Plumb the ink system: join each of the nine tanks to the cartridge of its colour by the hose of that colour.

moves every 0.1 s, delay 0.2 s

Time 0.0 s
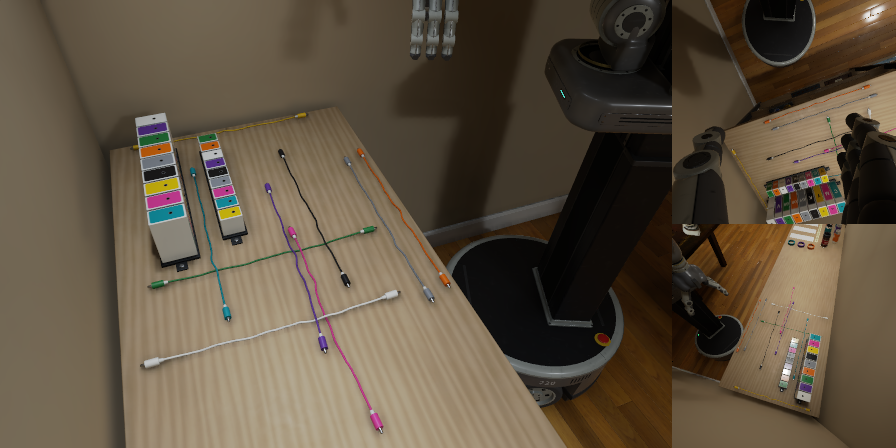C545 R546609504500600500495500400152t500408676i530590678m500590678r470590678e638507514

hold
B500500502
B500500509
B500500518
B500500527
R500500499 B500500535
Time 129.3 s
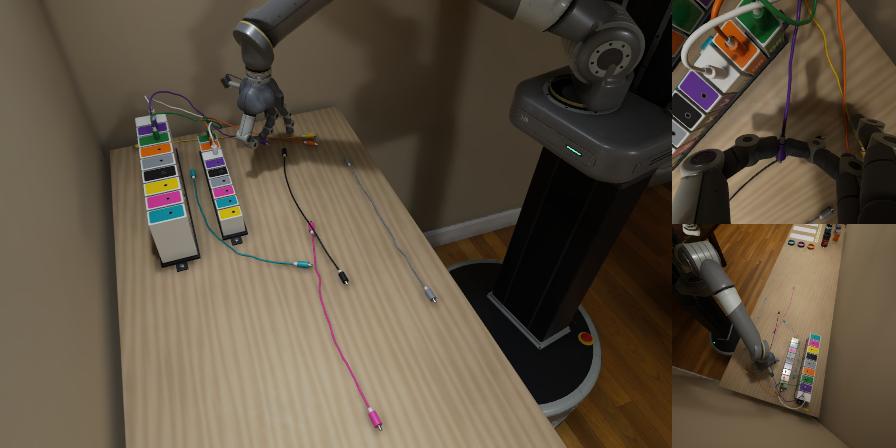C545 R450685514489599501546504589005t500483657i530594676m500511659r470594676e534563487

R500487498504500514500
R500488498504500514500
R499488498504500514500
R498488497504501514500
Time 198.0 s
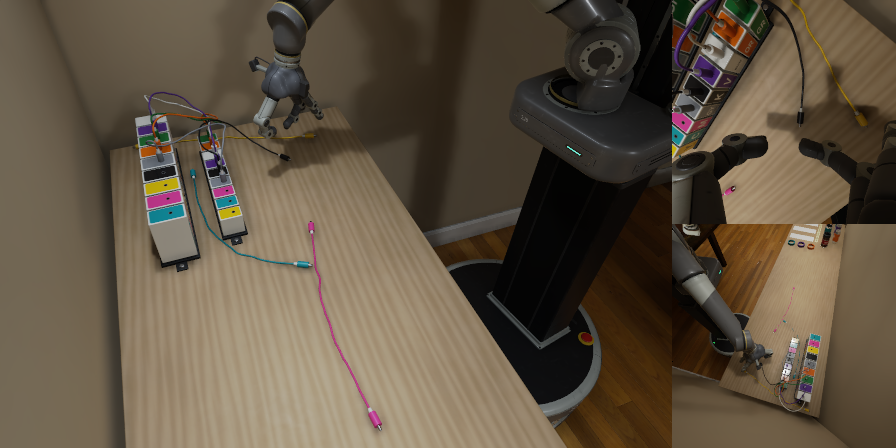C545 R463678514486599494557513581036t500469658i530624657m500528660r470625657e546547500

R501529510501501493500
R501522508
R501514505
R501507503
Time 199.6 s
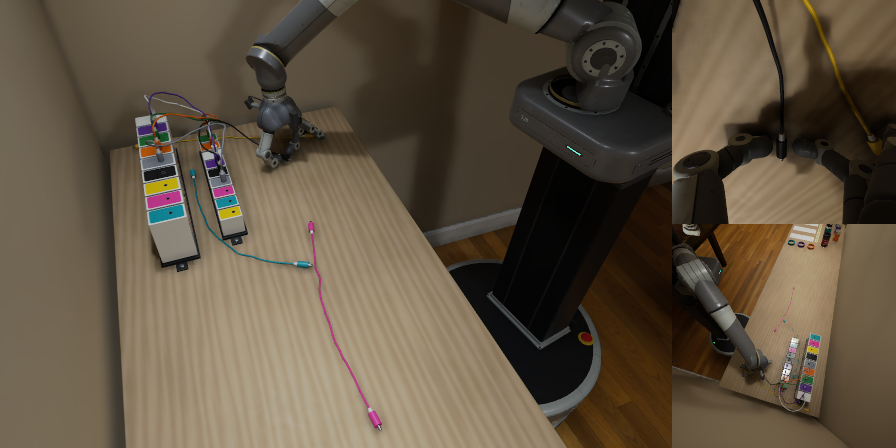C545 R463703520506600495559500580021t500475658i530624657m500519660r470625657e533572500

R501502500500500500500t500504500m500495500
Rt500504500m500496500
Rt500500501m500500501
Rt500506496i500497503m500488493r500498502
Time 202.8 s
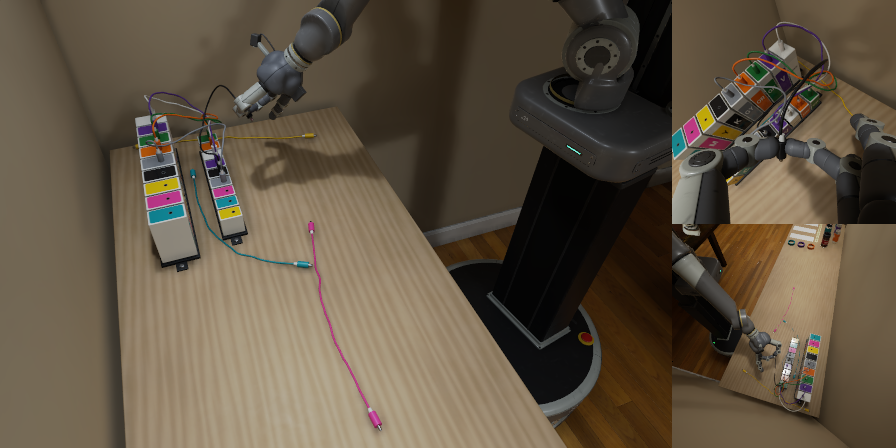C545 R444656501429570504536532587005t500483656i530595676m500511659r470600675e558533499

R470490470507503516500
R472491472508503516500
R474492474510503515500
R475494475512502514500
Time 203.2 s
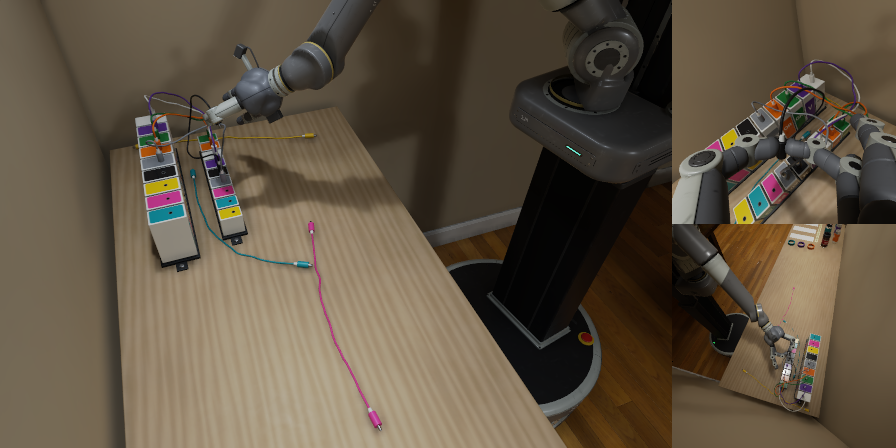C545 R430651486414550512531531590005t500483656i530595676m500511659r470600675e550539485

R475497477514503513500t500521487m500467475r500499500
R474502478515504512500
R472508479515505510500r500498501
R471519482515505508500r500497501
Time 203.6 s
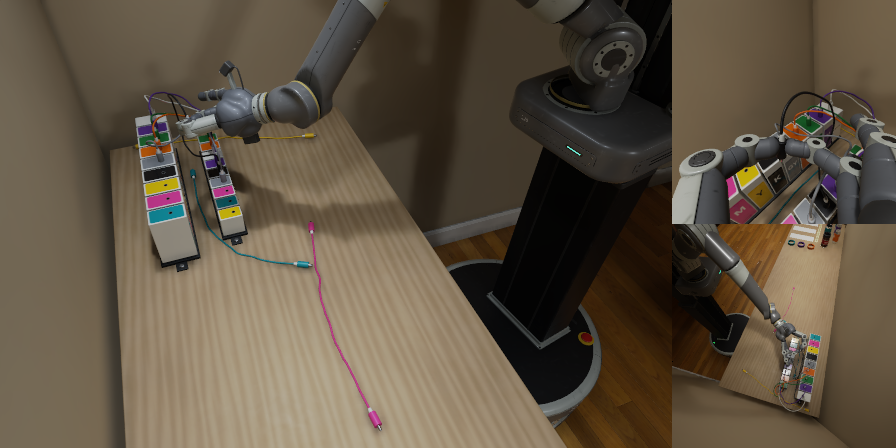C545 R420648477407531521529523593005t500483656i530595676m500511659r470600675e541549473

R472527487514504506500
R480529492510502503500
R490525496505500500500t500521487r500498501
R497518499
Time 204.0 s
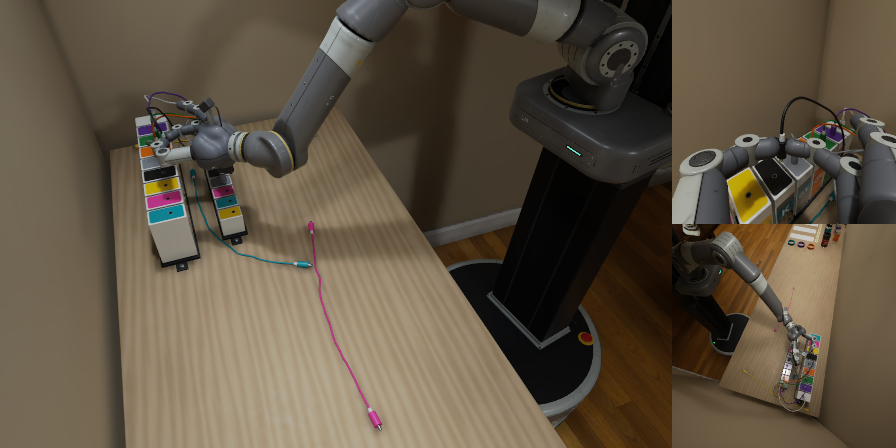C545 R406654468406511533534504594005t500483656i530595676m500511659r470596676e531570460

R498512499
R498507499
hold
hold
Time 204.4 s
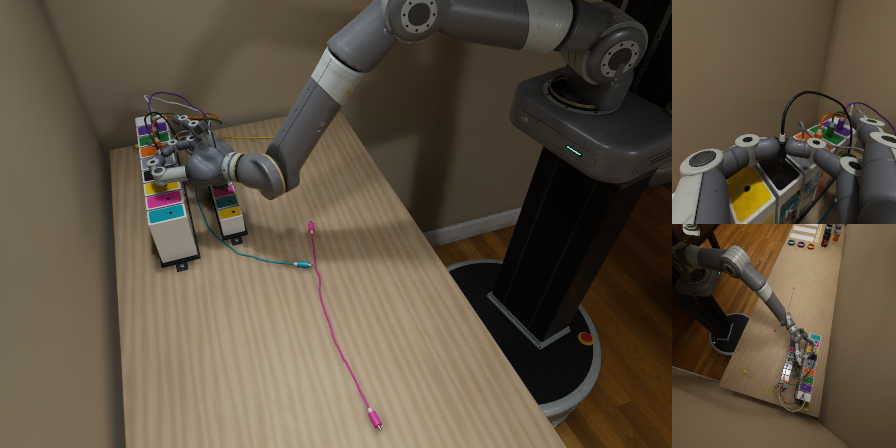C545 R403663467406509534534500594005t500483656i530595676m500511659r470595676e528579458

hold
hold
R499502500501500501500
R499505500
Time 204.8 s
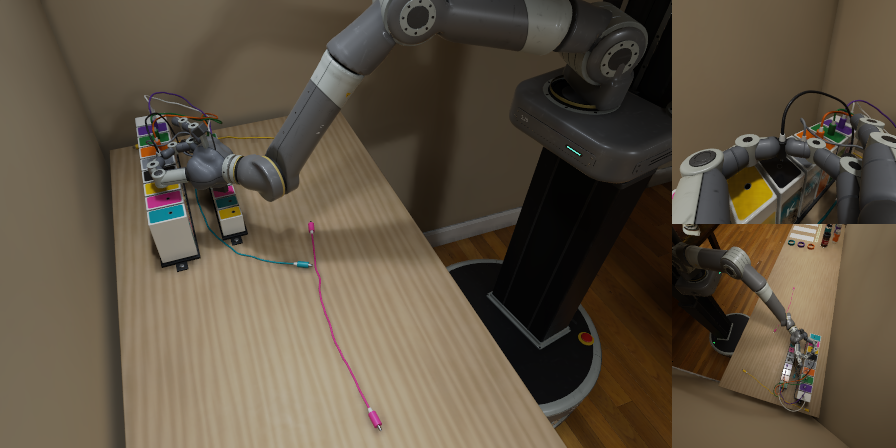C545 R403663467406509534534500594005t500483657i530595676m500511659r470595676e528580458

R499506500
R500506500
R500506500
R500506500
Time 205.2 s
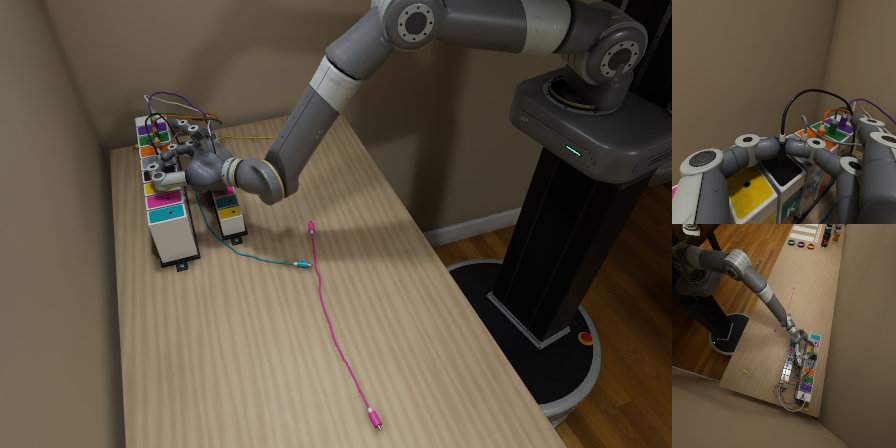C545 R403665467406508534534499594005t500483657i530595676m500511659r470595676e528582458

R500506500
R500508500
R500512500
R501516500
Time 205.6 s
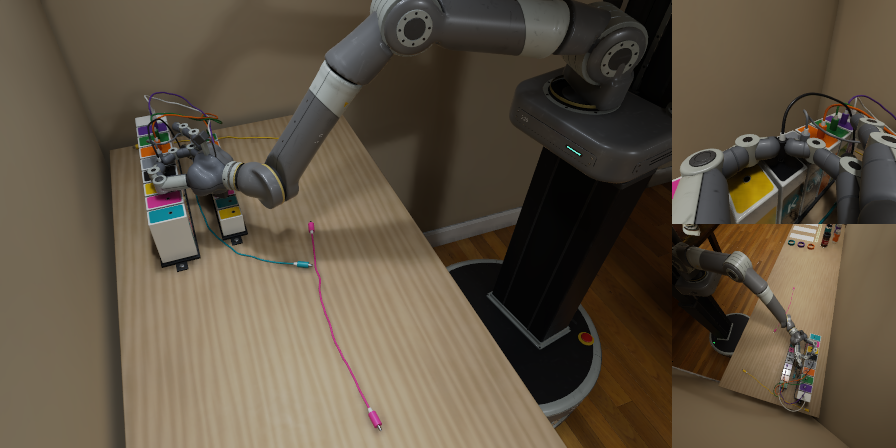C545 R403667467406508534534499594004t500483657i530595676m500511659r470594677e527584458

R501519501
R501522501
R501519501
R500518501
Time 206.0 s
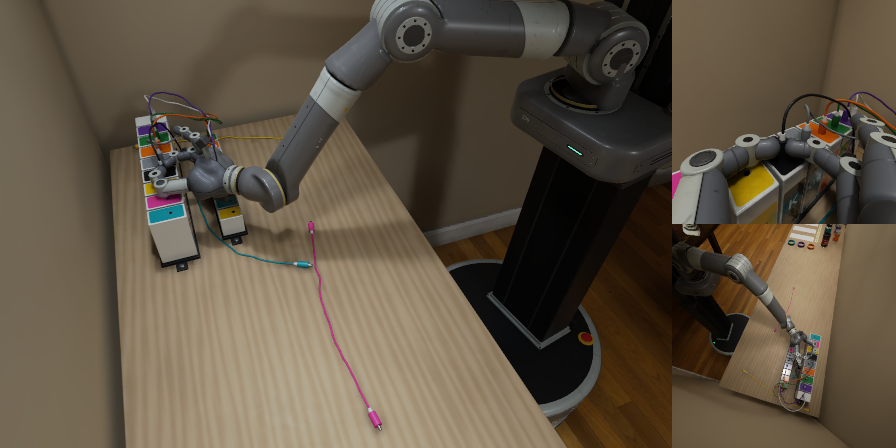C545 R403669467406507534534499594004t500483657i530595676m500511659r470594677e527587458

R500511501
R500504501
R500503501
R500503501
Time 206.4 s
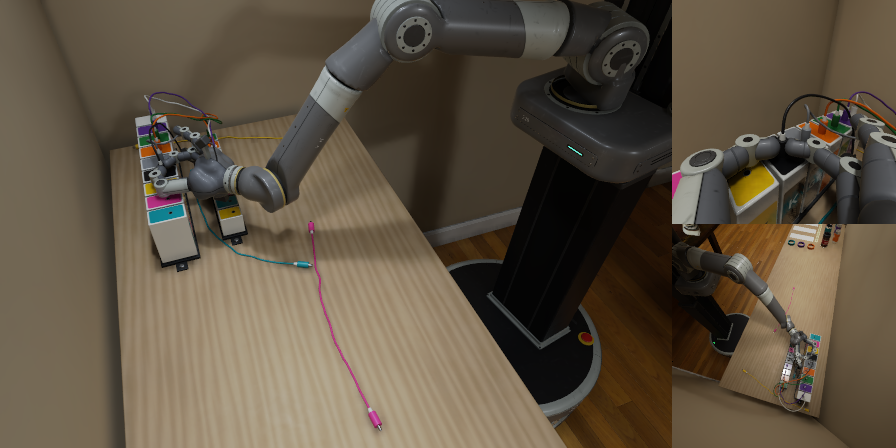C545 R403669467406507534534500594004t500483657i530595676m500511659r470594677e527587458

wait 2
R500502501t500519488i500502499m500470477r500503498
Rt500507495i500514493m500487490r500515492
R500501501t500492502i500524486m500509499r500524485
Rt500486502i500521486m500518501r500521486
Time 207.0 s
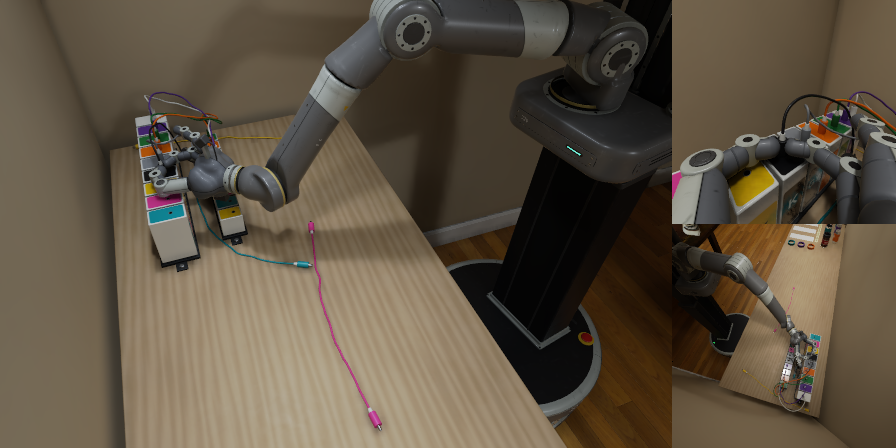C545 R403669467406508534534499594005t500483657i530596676m500511660r470596676e527586458

Rt500485502i500516487m500520501r500518486
Rt500490500i500505496m500512501r500514489
R501498500t500496500i500507494m500504500r500511490
R502498499t500499500i500507493m500499500r500507493
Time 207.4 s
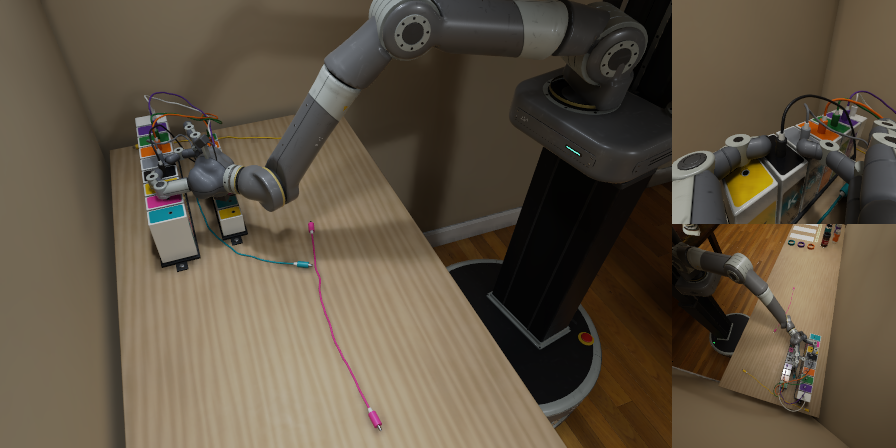C545 R403669467406508534534499594034t500470658i530618663m500528660r470622659e527586458

R508497494t500501500i500505496r500504496
R515495488499501499500i500504496r500502498
R518491478495501496500i500503497r500501500
R519486470490501492500i500501499r500500501
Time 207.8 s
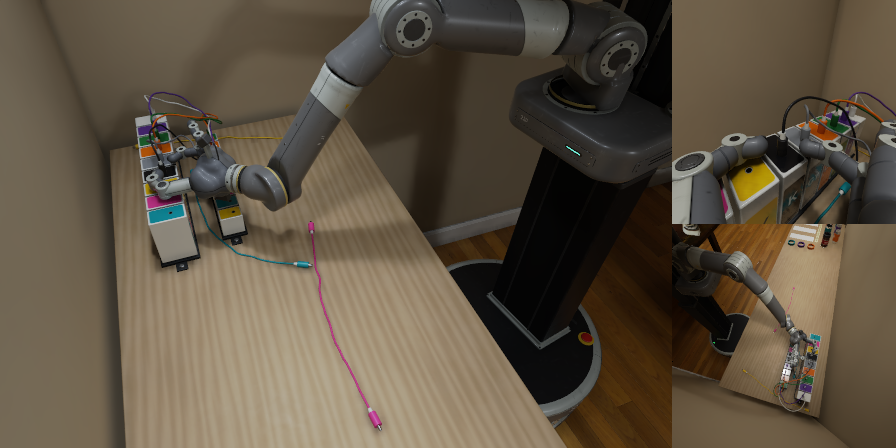C545 R405668466406508533533499594037t500469658i530623659m500529660r470629652e527585457

R520482464485502488500r500499501
R520480460482502485500r500498502
R524477462483499484500r500497503
R528475469487495483500e525449516
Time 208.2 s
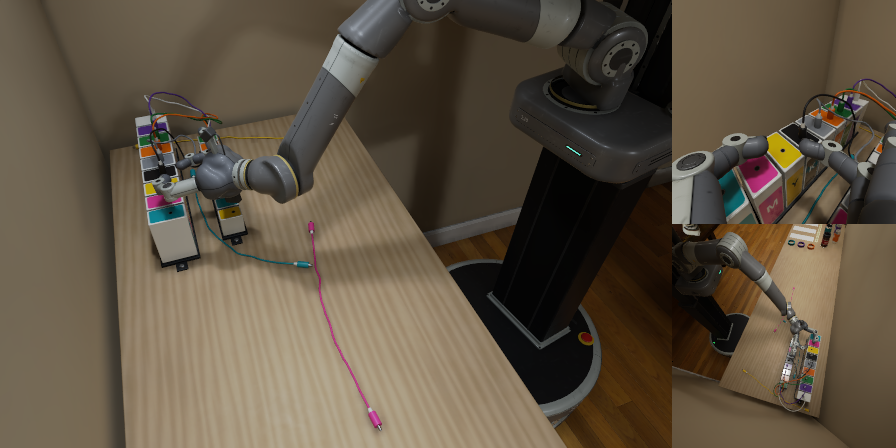C545 R413662452409527532535511593036t500469658i530625657m500528660r470628653e532570455

R532474484496486483500
R534476500505477485500
R535485508510473487500r500499501
R534495510512472488500
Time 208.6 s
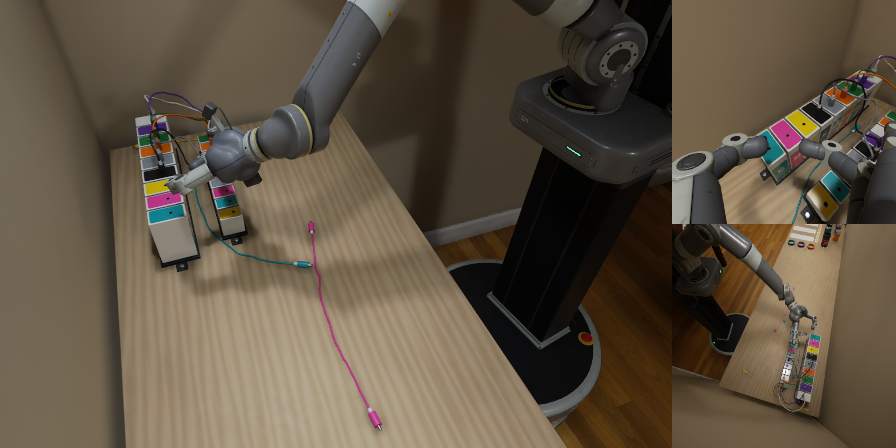C545 R427652441415551515525514596036t500469658i530625657m500528660r470626656e543548461

R531506510513472488500
R529513509514472487500
R528519509514473486500
R526522508514474486500
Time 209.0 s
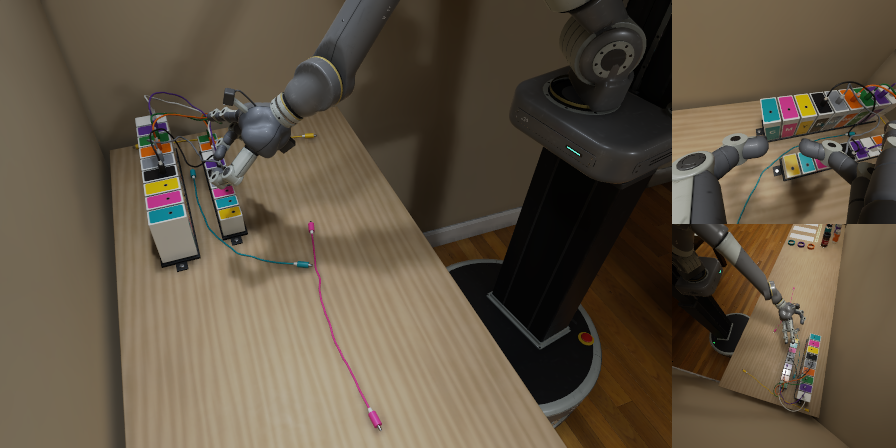C545 R442652444424565492485494599036t500469658i530625657m500528660r470625657e554534473

R525524507514474485500
R524524506514474485500
R524523506514474484500
R524523505514475484500
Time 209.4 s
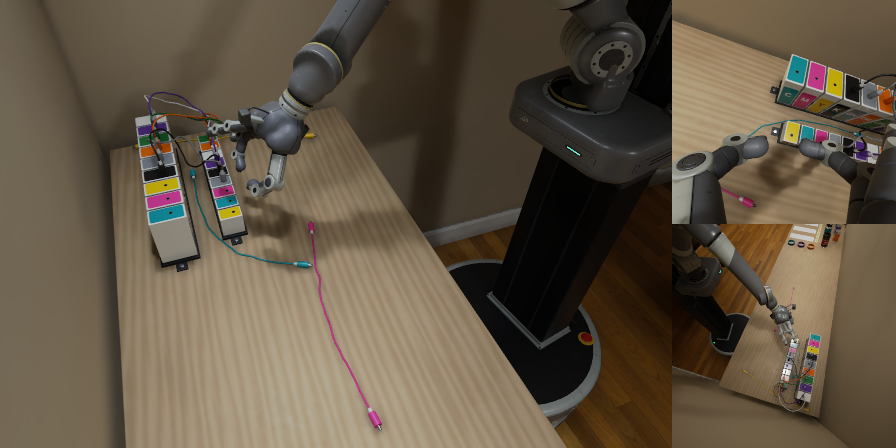C545 R454662446445581482445481581036t500469658i530625657m500528660r470625657e556532477

R523522504514475485500
R522522503514475486500
R522523504515475486500
R522524503515475486500
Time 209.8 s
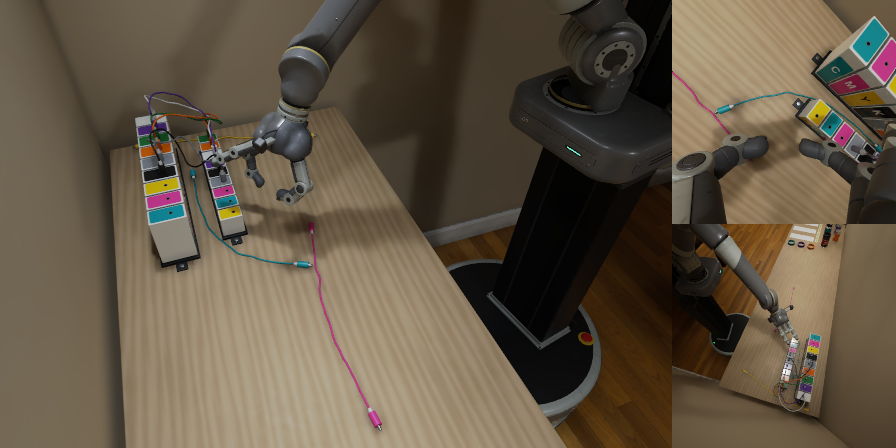C545 R465672448472595484415483549036t500469658i530625657m500528660r470625657e553535472

R524528502515475486500
R526531503515477487500
R523530503510485492500
R518525502505493496500
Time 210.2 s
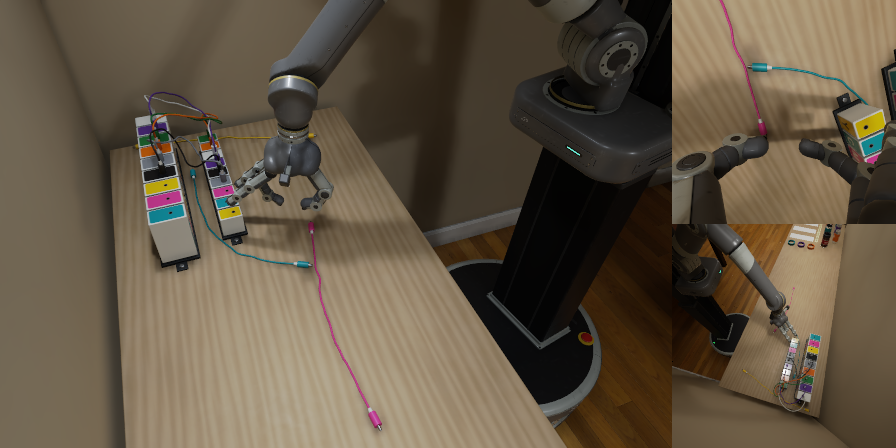C545 R476684450495600500401495510036t500469658i530625657m500528660r470625657e547542464

R513518503502497499500
R510512501
R505505499
hold
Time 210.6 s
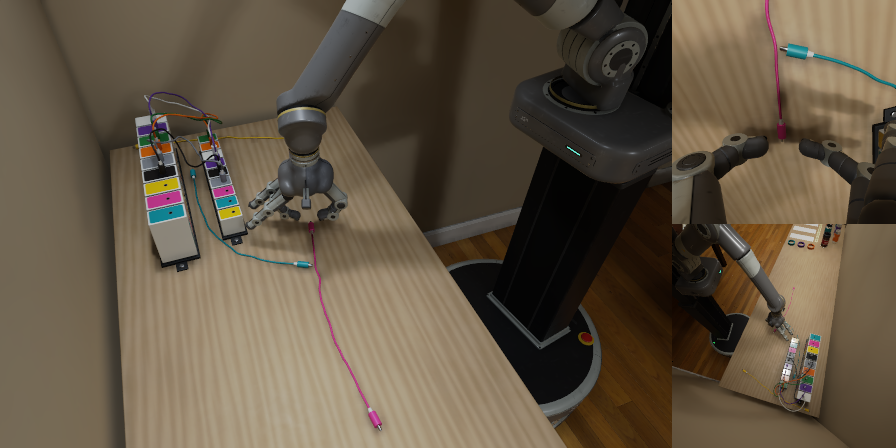C545 R484694452500600507400500499036t500469658i530625657m500528660r470625657e544547458

R500500500
hold
R499502500t500504500m500496500
R499509500500501500500t500505500
R499516500m500495500
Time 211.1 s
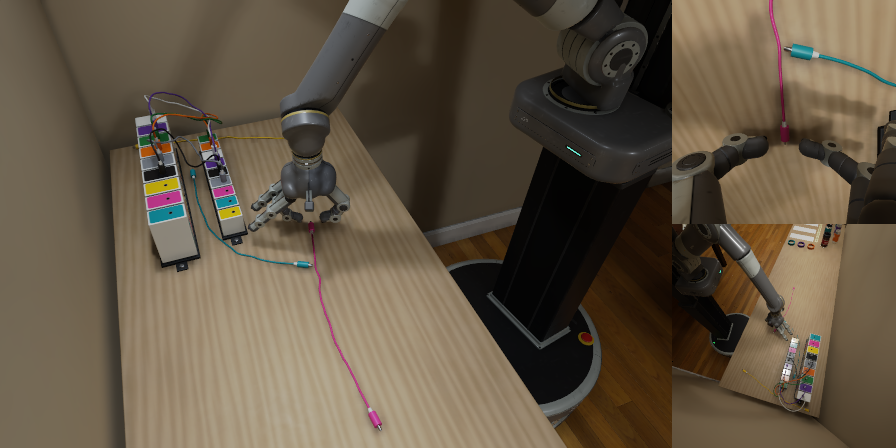C545 R485695452500600507400500499036t500469658i530625657m500528660r470625657e544547458

R499518500500501500500t500503500m500495500
R499514500t500503500m500495500
R500509500t500503500m500495500
R500506500t500503500m500495500
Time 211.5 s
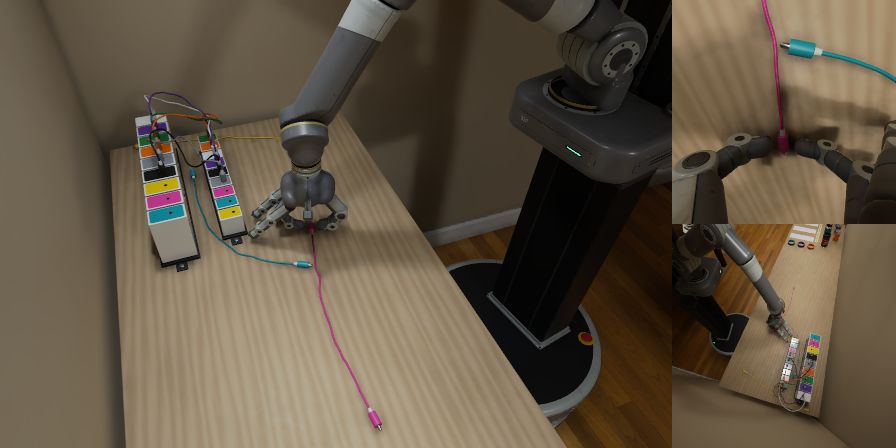C545 R484701451501600507400501501025t500474658i530625657m500522660r470625657e541552457

Rt500504500m500495500
Rm500496500
R500502501t500504500m500496500
Rt500504500m500496500
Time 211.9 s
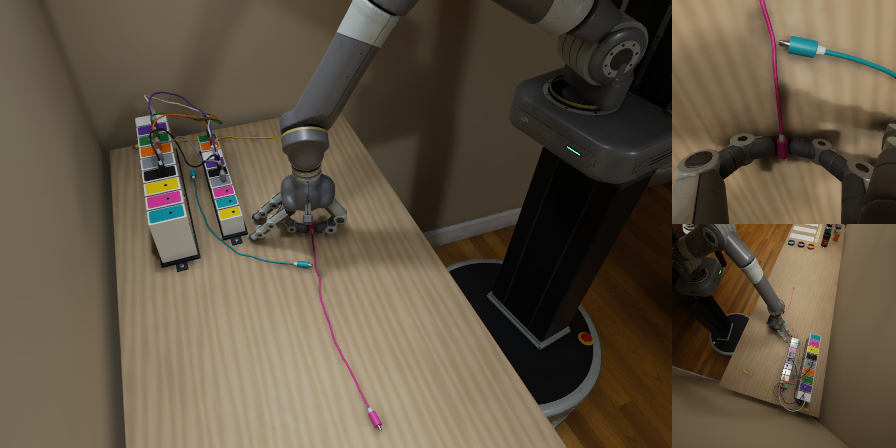C545 R484703451500600507400500500015t500478658i530625657m500516660r470625657e540553457

Rt500504500m500496500
R500502500t500502498i500499501m500494497r500499501
R501503500t500510494i500494505m500482489r500495504
R501502500t500518489i500493506m500471479r500493506
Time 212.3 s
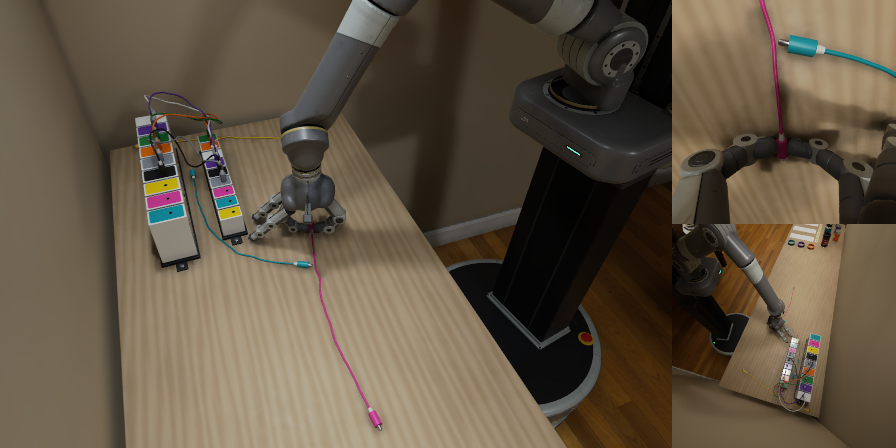C545 R484703452500600507400500500009t500481658i530625657m500513660r470625657e540553457

R501496500t500519488i500493506m500470477r500493506
R501489500t500521487i500492506m500469477r500492506
R500478500t500521488i500492506r500492506
R500471500i500492506r500492506
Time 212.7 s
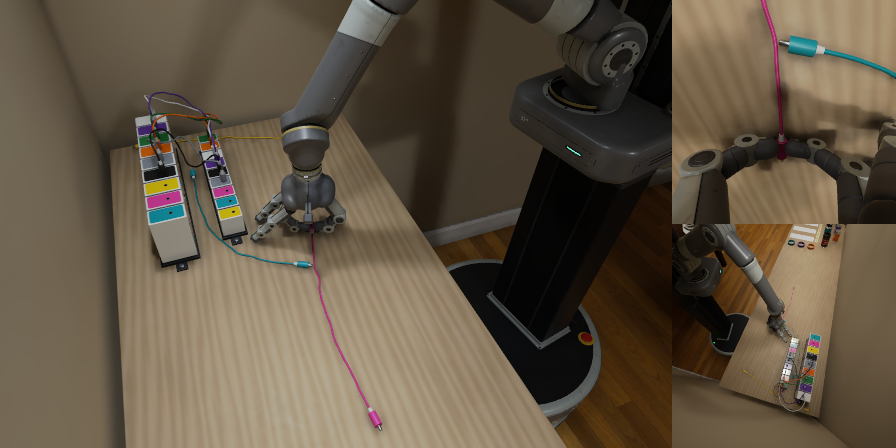C545 R484702452500600507400500500005t500482656i530619662m500511658r470618663e540553457

R500480500i500492505r500492505
Ri500492505m500468475r500493505
Ri500492505r500495503
Ri500492505r500496502
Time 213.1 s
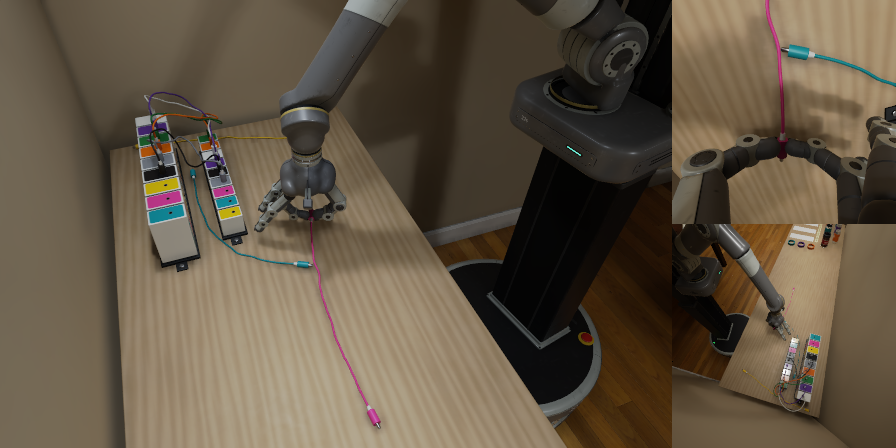C545 R484693452500600507400500500004t500483656i530609669m500511659r470607670e544547458

Ri500492504r500500499
R500497500r500498501
R500482501i500496502r500496502
R500465503i500496502r500494503
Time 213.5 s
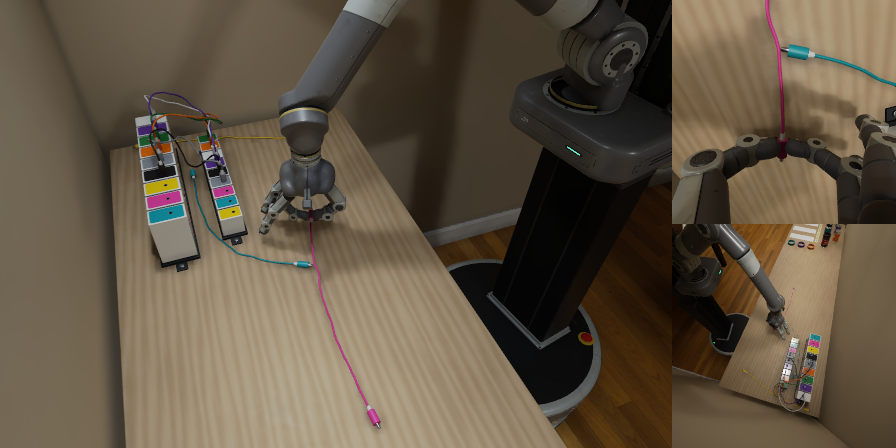C545 R484693452500600507400500500004t500483656i530599674m500511659r470604672e544547458

R501455508499503503500
R501452512499506505500
R501452518499509508500i500499500r500497501
R501453523499510510500
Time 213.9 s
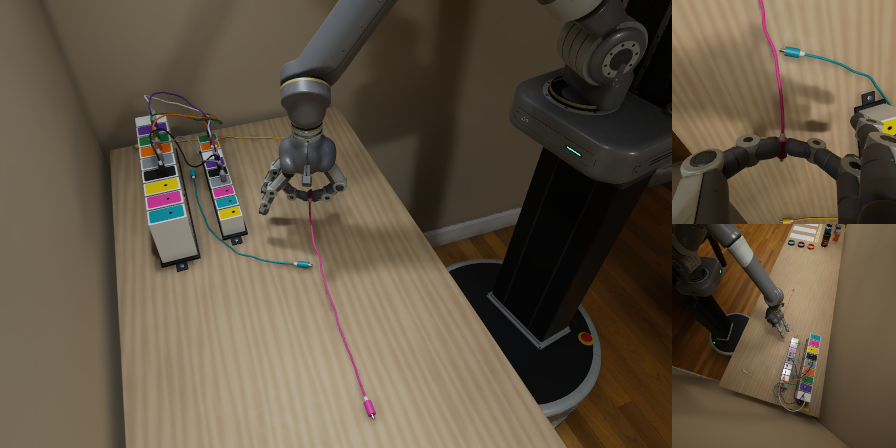C545 R484680453498600506400498502004t500483656i530595676m500511659r470599675e551538460

R502456525498511511500
R501459527498512512500
R501462528498513513500
R502464528497513513500
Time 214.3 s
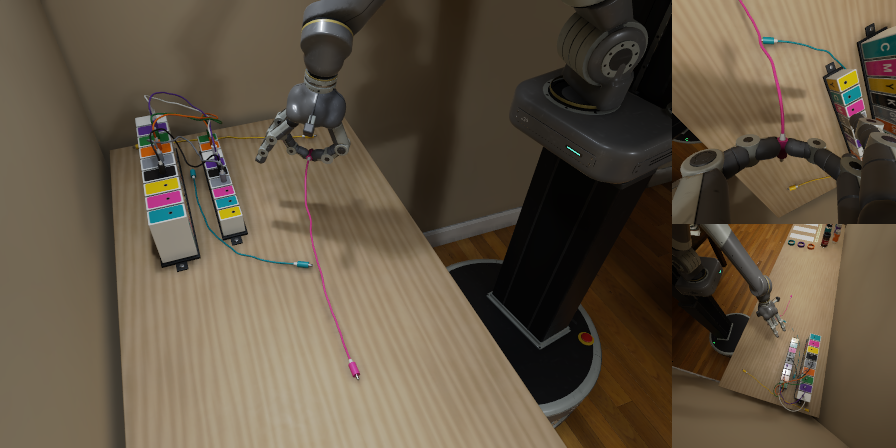C545 R484657464482598505404481520004t500483656i530594676m500511659r470596676e567524465

R502465527497512512500
R501466526497512512500
R501468527497513512500
R501470528497514511500
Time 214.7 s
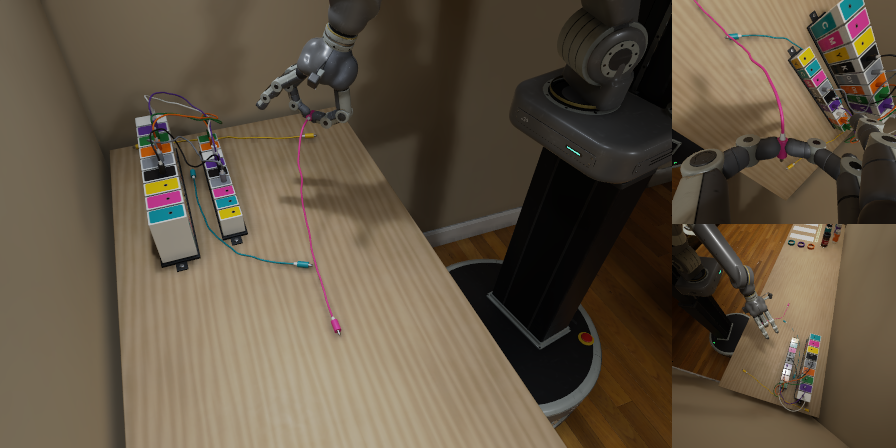C545 R484641476464593506415465539004t500483656i530594676m500511659r470596676e583515470

R501472531496514510500
R502475533496514509500
R503479536495515508500
R503484537495516507500
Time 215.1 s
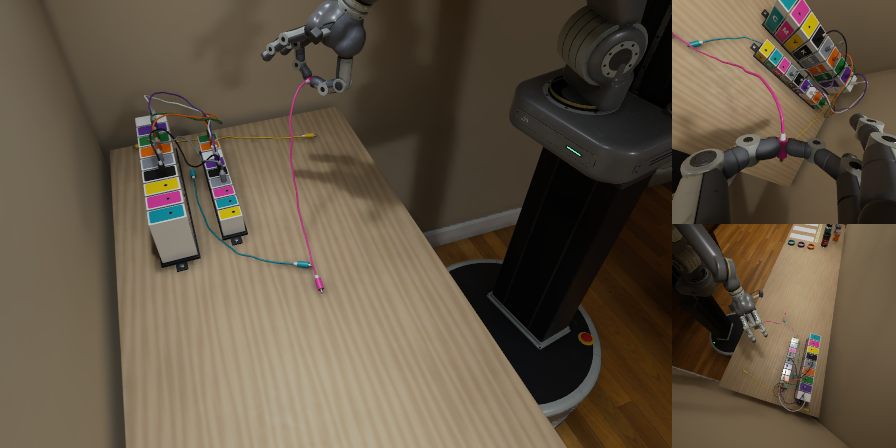C545 R484628489451586510432455558004t500483656i530594676m500511659r470596676e597510473

R503488538495516506500
R503492538495516505500
R504497539496517504500
R503501538496517503500
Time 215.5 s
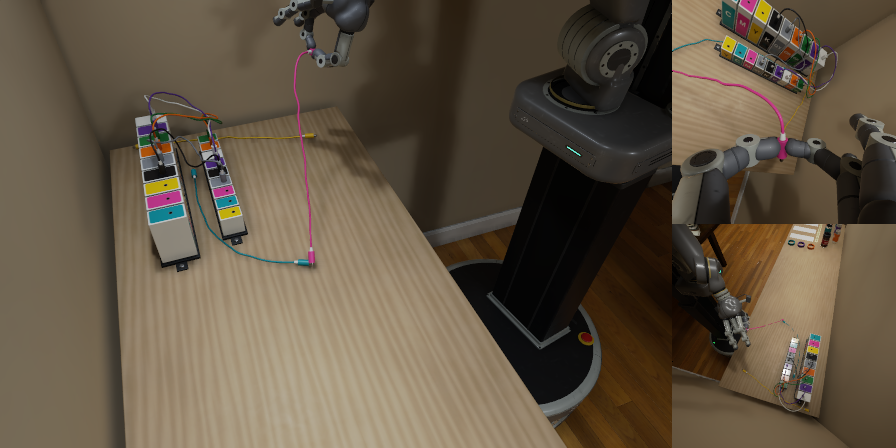C545 R486621506445582515453454576004t500483656i530594676m500511659r470596676e603509476

R503504537496517503500
R504506538496517503500
R505508538496517503500
R504508538496517503500
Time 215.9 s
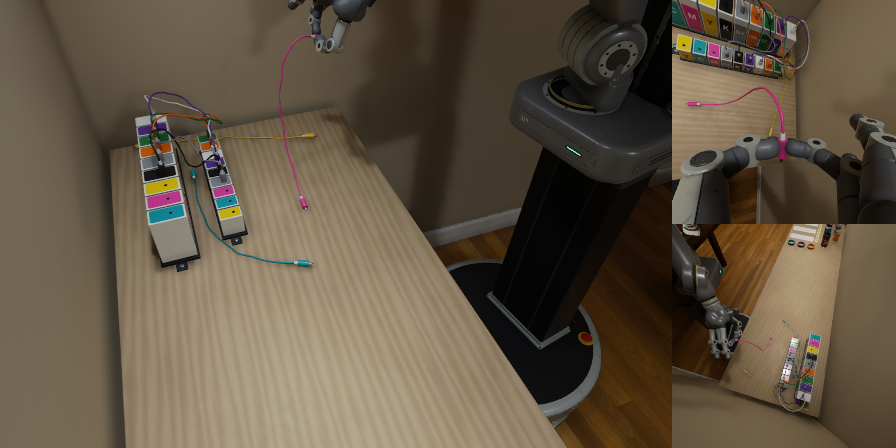C545 R487622523446581524477458588004t500483656i530594676m500511659r470596676e601509477

R505510538496517504500
R507512538496517505500
R512517536496517506500
R514522529497516508500
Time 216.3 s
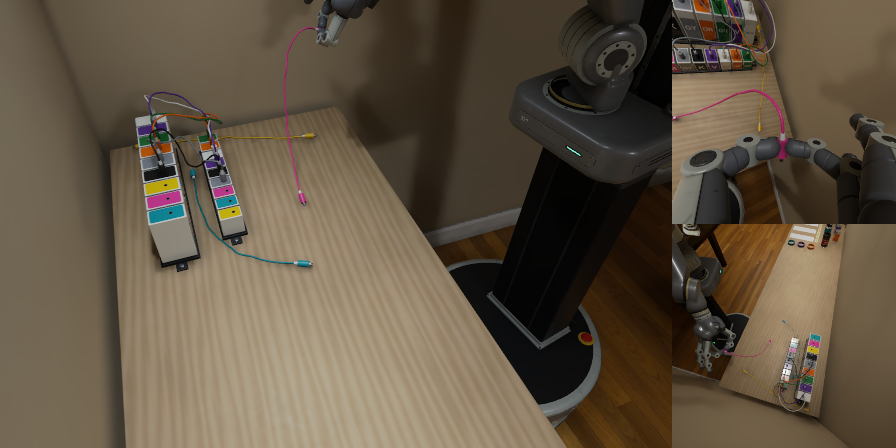C545 R489626540449580532503464593004t500483656i530594676m500511659r470596676e594511478

R509527509497514510500
R501530489496512512500
R490524477496510513500
R482517471496509514500
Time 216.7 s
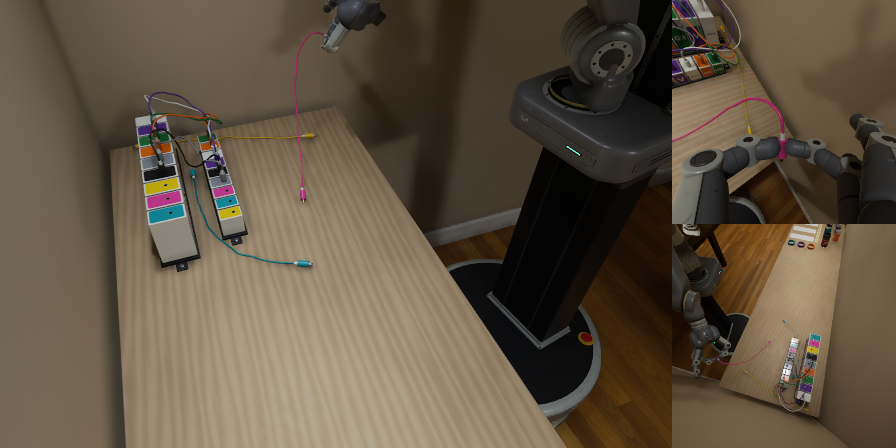C545 R493636548447576539529473592004t500483656i530594676m500511659r470596676e587513482

R479513470495507515500e480508495
R480511471495506516500e480509498
R480510473494505517500
R481510475494504517500
